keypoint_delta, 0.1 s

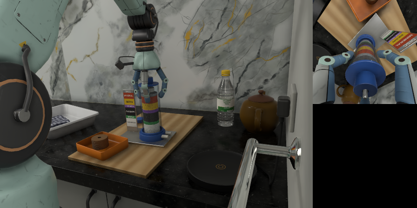R -37 201 801, 1 100 -1, 15 1 99, 62, tips 0 -38 146, 35 20 146, -34 20 146. Base. Camera 369, -2 28 96, 100 7 0

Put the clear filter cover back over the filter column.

R500502500503500514498500485t500513497i482491495m518491495
